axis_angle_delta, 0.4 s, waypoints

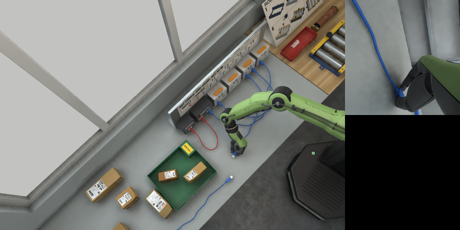R 351 -558 14, 62 9 -78, -14 99 1, 6, tips 14 33 125, 15 65 127, 6 43 74, -10 40 66. Base. Camera 681 -411 1621, -17 -32 -93, -62 77 -15

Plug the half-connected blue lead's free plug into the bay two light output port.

position: -0.3 -1.6 3.2; rotation: 0.86 0.41 -0.29 5.4; gripper: 0.0; thumb: 0.1 1.2 -0.3; index: 0.2 -1.5 -0.4; middle: 0.0 0.0 -0.2; ring: 0.0 0.0 -0.2
base: 0.0 0.0 0.0
